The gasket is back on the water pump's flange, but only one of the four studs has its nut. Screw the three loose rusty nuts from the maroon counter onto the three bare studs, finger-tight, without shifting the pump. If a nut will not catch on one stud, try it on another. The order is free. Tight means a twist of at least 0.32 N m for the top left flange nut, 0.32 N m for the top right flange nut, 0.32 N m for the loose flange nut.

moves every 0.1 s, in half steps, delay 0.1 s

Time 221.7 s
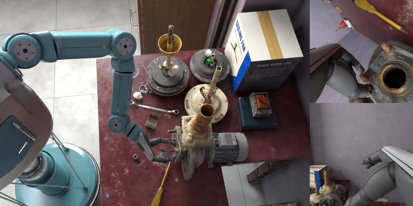C566 R431677243540560569590460483096t515488623i521606624m504606625e337707201 L516778323599516506495493600019t515477625i515430625m506457574e469715394

hold
L500502502502500500500t500499500
L500502502522502501500
L500502500545506503500t500498500e514474498
L504500500538506501500t500496499i500502500
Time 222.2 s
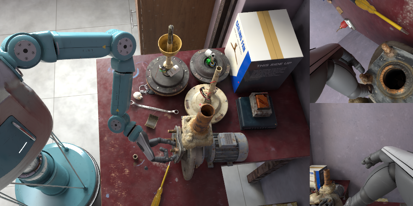C566 R431677243540560569590460483096t515488623i521606624m504606625e337707201 L516779323599515506497478597018t515476625i515430625m506457574e470713394

L508502499518504502500t500499500i499500500
L506502501t500497500i500501500
L502500502500500500500t501494499i501505499m500500498
Lt500501500i500501500m499500500
L500500500t500499500
